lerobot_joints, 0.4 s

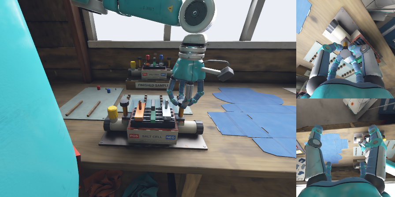R joints 111 17 -52 64 100 -115 -14, 417 29 450, 0 0 -100, 0 100 0, 126, tips 0 -73 123, 72 0 123, 0 72 123, -72 0 123. L joints 72 64 -79 115 -96 78 -65, 402 258 121, -1 2 -100, -66 -75 -1, 22, tips 0 17 123, 18 0 122, 0 -18 123, -17 0 123. Torso joints 484. Base. Head 53 28. Camera 131 72 299, 54 70 -47, 79 -61 0
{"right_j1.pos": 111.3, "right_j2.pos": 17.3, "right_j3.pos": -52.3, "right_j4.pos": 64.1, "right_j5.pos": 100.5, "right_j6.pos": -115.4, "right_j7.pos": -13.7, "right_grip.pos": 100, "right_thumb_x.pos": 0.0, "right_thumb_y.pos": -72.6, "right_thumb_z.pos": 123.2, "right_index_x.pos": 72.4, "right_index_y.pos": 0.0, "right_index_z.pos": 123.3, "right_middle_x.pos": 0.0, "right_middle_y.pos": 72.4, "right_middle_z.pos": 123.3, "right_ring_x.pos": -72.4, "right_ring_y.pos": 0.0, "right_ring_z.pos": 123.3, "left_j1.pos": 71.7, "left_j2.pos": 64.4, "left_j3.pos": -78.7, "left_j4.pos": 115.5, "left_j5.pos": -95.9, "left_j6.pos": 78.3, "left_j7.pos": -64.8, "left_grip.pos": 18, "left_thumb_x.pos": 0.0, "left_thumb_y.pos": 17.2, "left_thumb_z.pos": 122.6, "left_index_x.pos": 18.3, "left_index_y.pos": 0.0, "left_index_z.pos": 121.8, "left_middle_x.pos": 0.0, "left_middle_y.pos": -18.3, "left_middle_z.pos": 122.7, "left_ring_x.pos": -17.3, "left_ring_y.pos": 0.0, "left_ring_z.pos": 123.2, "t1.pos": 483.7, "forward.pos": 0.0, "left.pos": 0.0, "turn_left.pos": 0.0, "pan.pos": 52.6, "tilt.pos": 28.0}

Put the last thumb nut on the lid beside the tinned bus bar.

{"right_j1.pos": 111.4, "right_j2.pos": 17.3, "right_j3.pos": -52.3, "right_j4.pos": 63.8, "right_j5.pos": 100.5, "right_j6.pos": -115.4, "right_j7.pos": -13.9, "right_grip.pos": 100, "right_thumb_x.pos": 0.0, "right_thumb_y.pos": -72.5, "right_thumb_z.pos": 123.2, "right_index_x.pos": 72.3, "right_index_y.pos": 0.0, "right_index_z.pos": 123.3, "right_middle_x.pos": 0.0, "right_middle_y.pos": 72.3, "right_middle_z.pos": 123.3, "right_ring_x.pos": -72.3, "right_ring_y.pos": 0.0, "right_ring_z.pos": 123.3, "left_j1.pos": 73.3, "left_j2.pos": 64.3, "left_j3.pos": -80.8, "left_j4.pos": 115.0, "left_j5.pos": -95.2, "left_j6.pos": 77.0, "left_j7.pos": -119.8, "left_grip.pos": 6, "left_thumb_x.pos": 0.0, "left_thumb_y.pos": 4.3, "left_thumb_z.pos": 115.9, "left_index_x.pos": 1.5, "left_index_y.pos": 2.0, "left_index_z.pos": 113.9, "left_middle_x.pos": -1.0, "left_middle_y.pos": 0.7, "left_middle_z.pos": 113.7, "left_ring_x.pos": 3.0, "left_ring_y.pos": 2.0, "left_ring_z.pos": 112.1, "t1.pos": 483.5, "forward.pos": -0.3, "left.pos": 0.1, "turn_left.pos": 0.0, "pan.pos": 52.5, "tilt.pos": 28.0}
